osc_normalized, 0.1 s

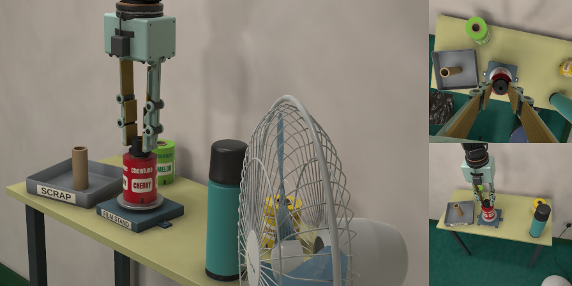R 780 493 172, 0 0 -100, 4 -100 0, 43. Camera -95 -478 590, 71 63 -31, 67 -74 3

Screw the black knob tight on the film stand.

[0.000, 0.000, 0.000, 0.000, 0.000, 0.004, 0.65]
